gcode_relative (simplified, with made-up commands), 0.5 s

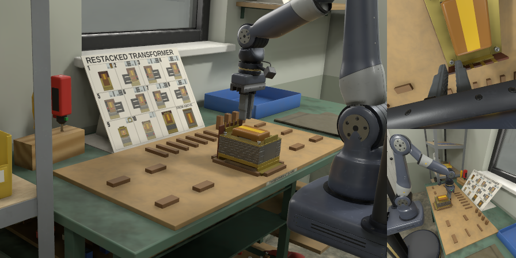R 422 -24 1014, -1 3 -100, 0 100 3, 15. Base. Camera -356 1169 1375, 60 -75 -28, -77 -64 6

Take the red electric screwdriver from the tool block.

G91 G1 X-0.3 Y0.6 Z17.7
